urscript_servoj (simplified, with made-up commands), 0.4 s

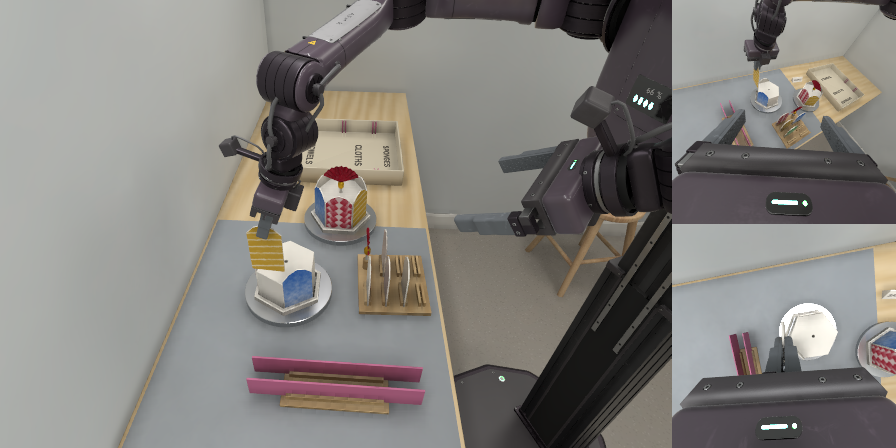R joints 87 40 -100 77 -70 -15 -26, 614 -273 255, 26 -13 -96, -46 -89 0, 2. L joints 38 45 -36 144 -66 -22 -75, 364 -25 451, 35 -77 -54, -84 -51 19, 110. Torso joints 891. Base. Camera 686 308 757, -26 -72 -65, -94 33 1
right: servoj([1.5114, 0.6968, -1.7484, 1.3382, -1.2160, -0.2637, -0.4612])
right: rq_move(251)
left: servoj([0.6715, 0.7865, -0.6196, 2.5152, -1.1474, -0.3831, -1.3096])
left: rq_move(0)
set_torso([0.891])
set_base([0.000, 0.000, 0.0000])

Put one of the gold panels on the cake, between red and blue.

right: servoj([1.3786, 0.5384, -1.7477, 1.0533, -1.1661, -0.3047, -0.2745])
right: rq_move(255)
left: servoj([0.6709, 0.7871, -0.6192, 2.5174, -1.1470, -0.3832, -1.3089])
